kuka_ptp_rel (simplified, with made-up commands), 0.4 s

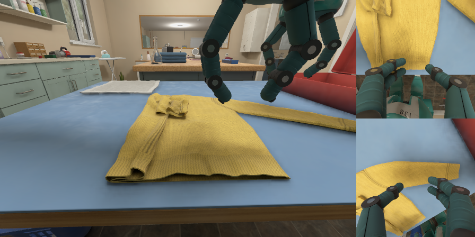R joints 116 77 -80 103 -78 88 0, 517 -246 105, 0 -1 -100, -62 -78 1, 50, tips 0 -34 145, 12 33 147, -12 33 147. L joints 123 27 -73 105 -82 92 13, 361 -83 95, 0 2 -100, -4 -100 -2, 40, tips 0 29 145, 12 -28 147, -12 -28 147. Torso joints 375. Base. Head 0 24. Camera 186 0 132, 91 0 -41, 0 -100 0

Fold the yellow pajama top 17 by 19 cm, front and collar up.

R: PTP_REL {A1 -3.24, A2 -0.91, A3 -0.88, A4 -1.13, A5 -2.33, A6 -2.99, A7 -0.93}
L: PTP_REL {A1 -0.23, A2 -5.85, A3 -1.85, A4 -1.75, A5 -2.14, A6 -1.45, A7 1.67}
